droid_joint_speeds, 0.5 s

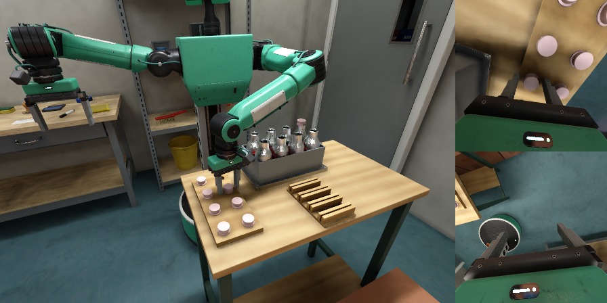R joints 5 105 -1 110 105 -89 19, 440 -536 257, 0 0 -100, 0 -100 0, 110. L joints 90 -1 -109 73 -85 72 -92, 594 -107 31, 0 0 -100, 25 -97 0, 52. Torso joints 585. Base. Camera 1134 -253 466, -85 23 -48, 29 96 -4

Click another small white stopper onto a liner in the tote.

[0.00, 0.00, 0.00, 0.00, 0.00, 0.00, 0.00, 0.00, 0.00, 0.00, 0.00, 0.01, -0.01, -0.01, 0.01, 0.82, 0.000, 0.000, 0.000, 0.000]
